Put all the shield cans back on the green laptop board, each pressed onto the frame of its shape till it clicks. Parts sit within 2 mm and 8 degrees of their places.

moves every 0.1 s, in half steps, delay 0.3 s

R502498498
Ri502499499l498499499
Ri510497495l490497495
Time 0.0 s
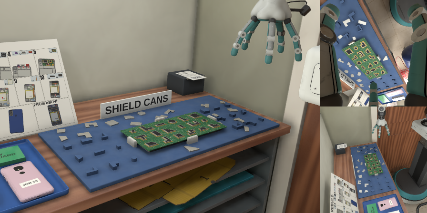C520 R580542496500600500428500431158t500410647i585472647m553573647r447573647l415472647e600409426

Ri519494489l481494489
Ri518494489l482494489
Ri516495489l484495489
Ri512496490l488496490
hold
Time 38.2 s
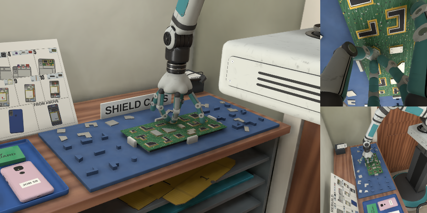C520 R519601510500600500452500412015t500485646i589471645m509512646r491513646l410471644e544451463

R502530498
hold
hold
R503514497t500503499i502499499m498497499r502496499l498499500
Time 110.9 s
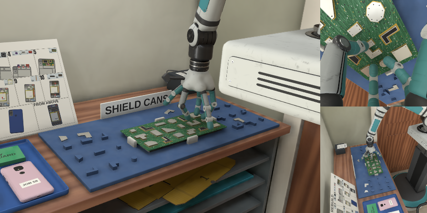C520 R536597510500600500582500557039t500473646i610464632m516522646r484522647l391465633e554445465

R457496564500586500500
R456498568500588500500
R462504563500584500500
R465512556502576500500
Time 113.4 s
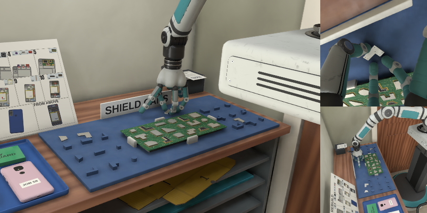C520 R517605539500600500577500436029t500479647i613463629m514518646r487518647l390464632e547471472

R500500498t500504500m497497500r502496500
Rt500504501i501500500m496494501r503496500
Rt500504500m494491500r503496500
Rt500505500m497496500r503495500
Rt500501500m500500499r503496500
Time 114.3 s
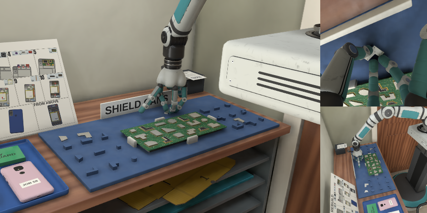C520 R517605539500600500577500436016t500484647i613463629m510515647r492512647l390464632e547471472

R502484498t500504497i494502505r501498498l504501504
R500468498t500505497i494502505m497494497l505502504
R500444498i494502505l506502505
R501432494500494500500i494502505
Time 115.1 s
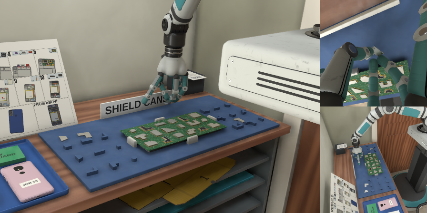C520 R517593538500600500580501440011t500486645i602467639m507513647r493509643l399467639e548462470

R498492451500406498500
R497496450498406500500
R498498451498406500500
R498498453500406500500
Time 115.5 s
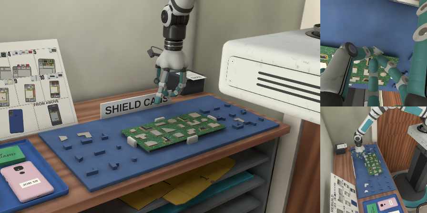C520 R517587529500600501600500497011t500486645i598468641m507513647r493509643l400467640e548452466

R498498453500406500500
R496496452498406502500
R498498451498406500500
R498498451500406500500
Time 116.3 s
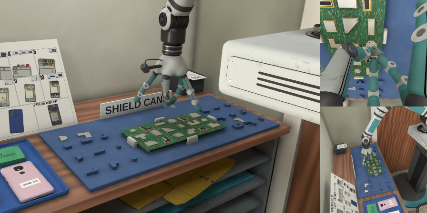C520 R515587508500600500520500598011t500486645i596469642m507513647r493509643l402468641e545441458

R498498453500406502500
R498500451500406500500
R498500453500406500500
R498500453500406500500
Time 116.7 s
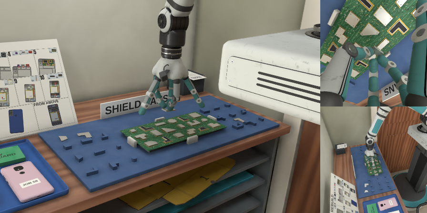C520 R514587498500600500453500588011t500486645i596469642m507513647r493509643l402468641e543438454

R498504453500406500500
R498510453500408500500
R499516457498416500500
R498524463500426500500
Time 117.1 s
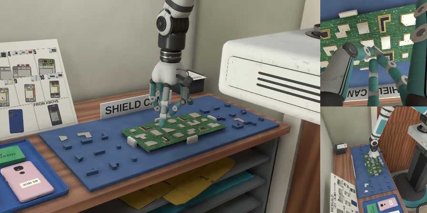C520 R513588488500600500407500538011t500486645i596469642m507513647r493509643l402468641e541435450

R501534469500442500500
R501540478500456500500
R503538486500474500500
R501528494500488500500
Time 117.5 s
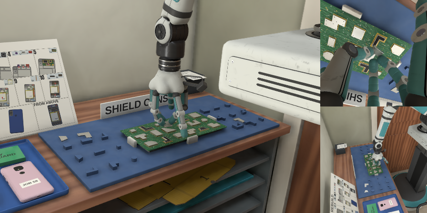C520 R512592480500600500402500480011t500486645i596469642m507513647r493509643l402468641e538435448

R500514498
hold
hold
hold
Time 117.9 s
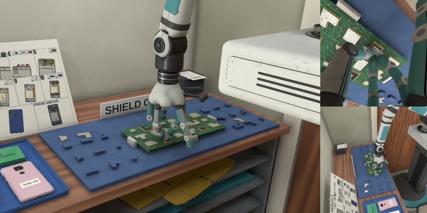C520 R512599477501600500407501463011t500486645i596469642m507513647r493509643l402468641e534441450

hold
R504500499500492502500
R507502497500486502500
R505504497500490500500
R502508498
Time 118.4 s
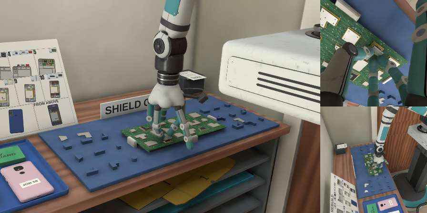C520 R512600477500600500407500463011t500486645i596469642m507513647r493509643l402468641e534441450

R502514498
R502518498
R502524498
R502528498
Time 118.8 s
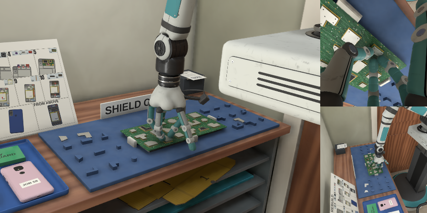C520 R512601477500600500410500457011t500486645i596469642m507513647r493509643l402468641e534442451

R502530498
hold
hold
R502512498t500502500i502499499m499494498r500501501l497499498
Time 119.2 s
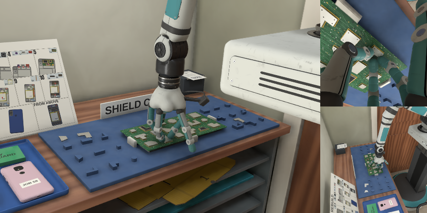C520 R513602477500600500410500457011t500487644i596469642m507514646r493509643l402468641e533443451

R502500498t500495501i508497495m503500499r496507502l492498494
R502492498t500487502i512496491m508507500r491513503l487496490
R502482498t500485502m510509501r490514503
R502468498t500488501
R498462500l494498494
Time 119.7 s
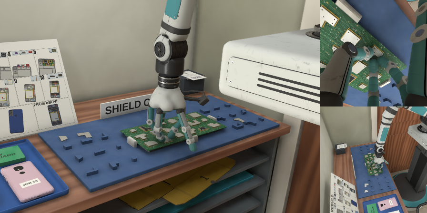C520 R512602477500600500410500457014t500485645i600467640m508514645r492511645l398467639e534443451

R474468505500504500500t500498500i504499497l496499496
R443478508500506500500i504499497
R409488513500508500500i504499497
R388496517500510500500i504498496
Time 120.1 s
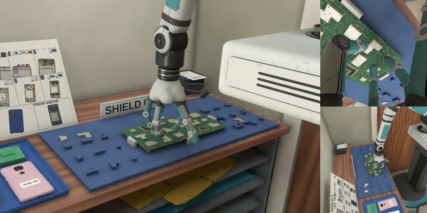C520 R512596477500600500409500458042t500471646i606465635m517523647r483523647l391465632e535438449

R377500520500512500500
R373498519500512502500i503499497
R373498519500514502500
R373498519500514502500
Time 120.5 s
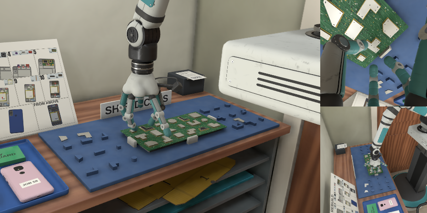C520 R491594480501600500407501464042t500471646i611464631m517523647r483524647l391465633e529441445

R381502519502512502500
R398506517502510502500
R439528509
R476548505500502502500
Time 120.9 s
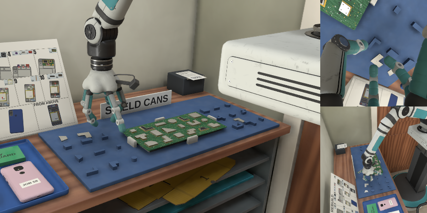C520 R463594484501600500404501473042t500471646i613463629m517523647r483524647l391465633e518453443

R498550502
R502536500
R504518501
hold
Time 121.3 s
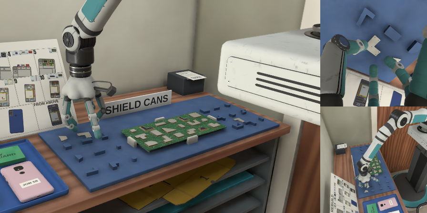C520 R452601486501600500403501477043t500471646i613463629m517523647r483524647l391465633e512467443

hold
hold
hold
hold
R504498499
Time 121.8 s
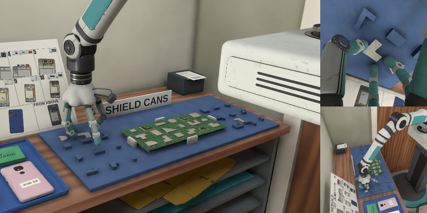C520 R452605486500600500403500477043t500471646i613463629m517523647r483524647l391465633e512471443

hold
R504498501
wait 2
Rt500501500m498498499r502497499
R502500498t500505500m496495499r504495499
Rt500508500
R502500500t500510500m497496500r503496500
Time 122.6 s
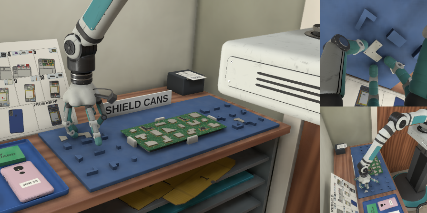C520 R452605486500600500403500477042t500471646i613463629m517523647r483524647l391465633e512471444

R502498500t500505500m497497500r502496500
Rt500501500m497497500r502496500
Rt500501500m500499500r500499500
Rt500505498i498501502m499498498r502498498l497499497
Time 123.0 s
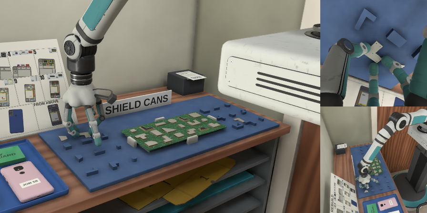C520 R452605486500600500403500477029t500478647i613463629m514519646r487519646l391465633e512471444

Rt500507497i494502505m498497498r503497498l500499500
R504496501l502500502
R502484500i494502505m497498499l504501503
R502466498t500501500i494502505m498499499
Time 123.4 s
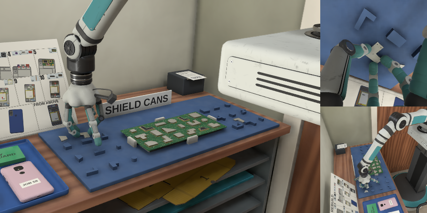C520 R452605486500600500403500477025t500481646i612464630m513516646r487517646l391465633e512471443

R502444498t500501500i494502505l503501502
R506432501500504500500i494502504l504502503
R520446504500530500500i494502504l505502504
R536466506500558500500l505502504
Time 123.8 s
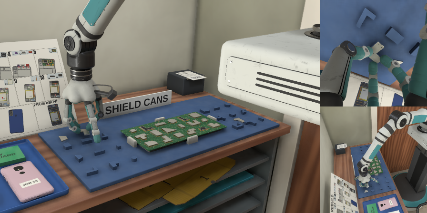C520 R452601486500600500403500477021t500485645i605466636m513515645r487515646l395466636e512469443

R547482508500578500500i495501503m497499499
R553490510500588500500t500502499i495501503r503498498l501500501
R556498508500590500500i495501503m497498499r503497498
R556498508498592500500i495502502
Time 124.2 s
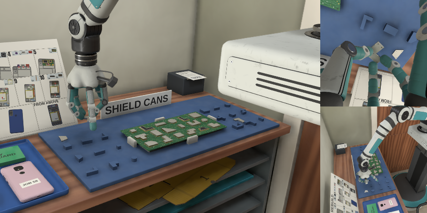C520 R456591487500600500400500505021t500485645i599468640m513515645r487515646l400468640e515459443

R555498510498592500500i496501502
R553498510500592500500t500502499i496501502
R553498510500592500500
R554498508500592500500i498501501
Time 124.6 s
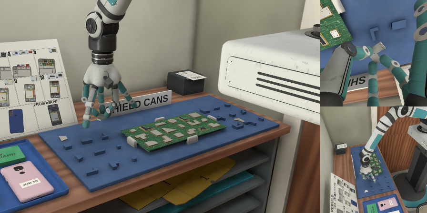C520 R467591489500600500425500566020t500485645i593470643m512514645r487515645l400467640e520453445

R556498508500592498500
R555498510500592498500
R555498510500592500500
R556498508500592500500
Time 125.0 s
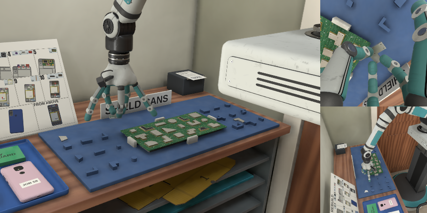C520 R479591491500600500484500599019t500486644i590471645m513514646r487514645l400467640e524449447

R554498508500592500500
R554500508500588500500
R549500509502582500500
R541504507500570500500
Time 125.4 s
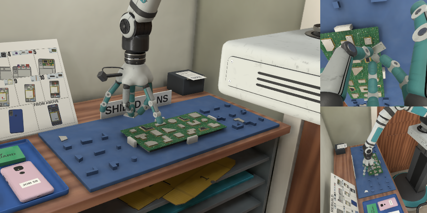C520 R490591493500600500549500587019t500486644i589471645m513514646r487514645l400467640e529445449

R528522504500546500500
R514538501500524498500
R506540499
R502530500500502500500
